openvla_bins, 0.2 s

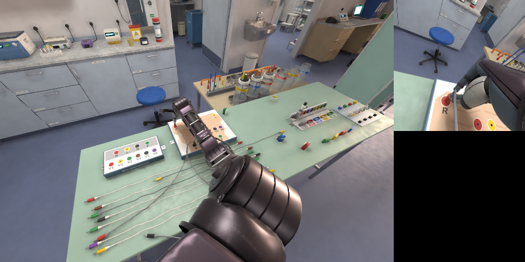R -120 -62 788, -23 65 72, -4 -75 66, 0, tips 13 29 104, 14 47 105, 5 36 62, -8 34 56, -18 33 50. Base. Head -56 48. Camera 1482, 0 -67 -74

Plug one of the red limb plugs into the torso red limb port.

128 128 128 126 138 119 0 128 128 128 128 126 128 128 128 128 128 128 128 128 128 128 128 128 128 128 128
